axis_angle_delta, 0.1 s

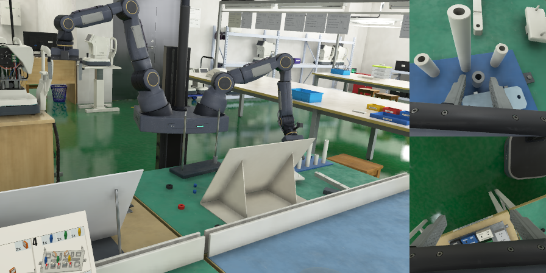R 182 -566 1150, 0 0 -100, 0 100 0, 110. L 298 568 793, 70 4 -71, 6 -100 0, 40. Base. Camera 1974 -493 1389, -92 30 -26, 29 95 7

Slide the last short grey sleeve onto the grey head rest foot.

right position: 0.0 0.0 0.0
left position: 0.9 0.1 -0.9; rotation: 0.80 0.25 0.55 0.2
base: 0.0 0.0 0.0
